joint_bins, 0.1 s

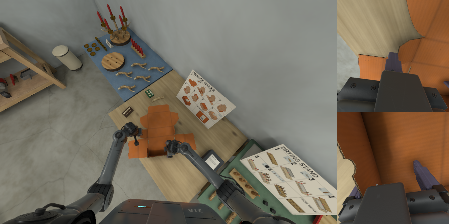R joints 1 10 -47 79 -34 -61 -20, 260 8 17, -3 17 -98, 99 16 0, 93. L joints -8 9 -1 87 -36 -77 48, 359 252 53, 0 1 -100, 18 -98 -1, 0. Torso joints 638. Base. Camera 216 3 965, 36 2 -93, 6 -100 0

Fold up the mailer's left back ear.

128 128 128 128 128 128 128 254 128 120 135 132 122 125 126 0 128 128 128 128
